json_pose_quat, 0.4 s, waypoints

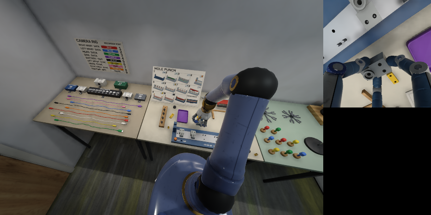R 478 -28 81, 1 0 -100, 90 43 1, 34, tips 0 -23 147, 23 14 147, -22 13 146. Base. Camera 14 165 790, 61 11 -79, 18 -98 0
{"arm": {"position": [0.478, -0.028, 0.081], "rotation": [0.004, 0.533, 0.846, 0.001], "gripper": 0.034, "thumb": [0.000, -0.023, 0.147], "index": [0.023, 0.014, 0.147], "middle": [-0.022, 0.013, 0.146]}, "base": [0.000, 0.000, 0.000]}

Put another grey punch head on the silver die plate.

{"arm": {"position": [0.438, -0.047, 0.083], "rotation": [-0.004, 0.804, 0.594, -0.002], "gripper": 0.019, "thumb": [0.000, -0.013, 0.143], "index": [0.012, 0.007, 0.142], "middle": [-0.011, 0.006, 0.141]}}
